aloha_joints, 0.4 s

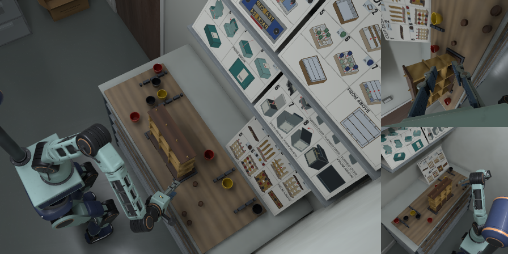R joints 35 37 -42 105 75 80 128, 413 -360 200, 70 30 -65, -55 -37 -75, 43. Torso joints 373. Base. Camera 151 -699 1744, 28 32 -90, 84 -54 7
[0.618, 0.639, -0.727, 1.828, 1.312, 1.405, 2.240, 0.31, 0.373, 0.000, 0.000, 0.000]

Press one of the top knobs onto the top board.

[0.555, 0.756, -0.789, 1.586, 1.133, 1.327, 2.382, 0.31, 0.373, 0.000, 0.000, 0.000]
